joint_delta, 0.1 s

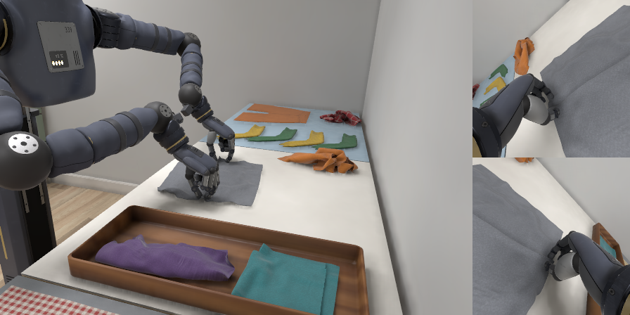R joints 49 23 -77 106 18 -81 70, 494 -8 13, 1 0 -100, 99 15 1, 0, tips 15 37 122, 16 59 123, 6 44 68, -10 40 61, -21 40 55. L joints 75 62 -111 124 22 -63 94, 455 250 15, 0 0 -100, -99 -12 0, 12, tips 15 -28 124, 16 -66 125, 7 -43 74, -10 -40 66, -21 -39 60. Torso joints 654. Base. Camera 780 -745 401, -25 91 -34, 96 28 4

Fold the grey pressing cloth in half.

R500500500499500501500512t500491502i499506502m500498504r500500503l500500503 L498499499497499502501488t502484496i502514496m500500497r500500497l501499498 B500500500
